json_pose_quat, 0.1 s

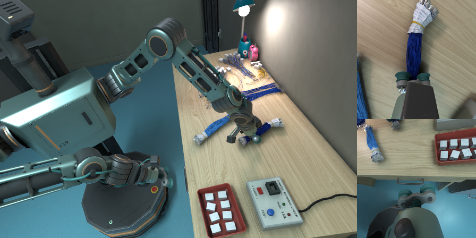R 483 187 59, 15 62 -77, 97 -26 -2, 40. L 543 562 13, 9 35 -93, 97 -24 1, 40. Camera 829 102 637, -65 33 -68, 58 80 -16
{"right": {"position": [0.483, 0.187, 0.059], "rotation": [0.213, -0.747, -0.572, -0.265], "gripper": 0.040}, "left": {"position": [0.543, 0.562, 0.013], "rotation": [0.112, -0.773, -0.607, -0.148], "gripper": 0.040}}

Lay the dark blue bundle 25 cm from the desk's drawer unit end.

{"right": {"position": [0.483, 0.188, 0.059], "rotation": [0.213, -0.747, -0.572, -0.264]}, "left": {"position": [0.539, 0.519, 0.007], "rotation": [0.097, -0.778, -0.606, -0.132]}}
